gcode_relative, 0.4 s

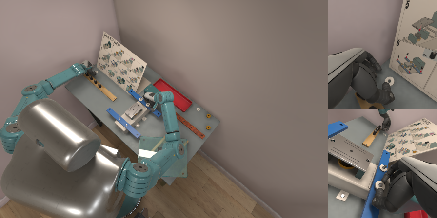R 524 -115 83, -12 7 -99, 55 83 -1, 10, tips 18 28 106, 18 62 108, 6 45 66. L 686 360 27, 30 -30 -91, -70 -72 0, 22, tips 17 -21 107, 17 -72 108, 6 -44 74. Base. Camera 19 -303 1120, 44 7 -90, 30 -95 7

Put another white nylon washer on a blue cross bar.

T1 G91 G1 X0.4 Y-0.1 Z-9.5 A0.0 B0.0 C0.0 S7.7
T2 G91 G1 X0.0 Y0.0 Z0.0 A0.0 B0.0 C0.0 S21.9
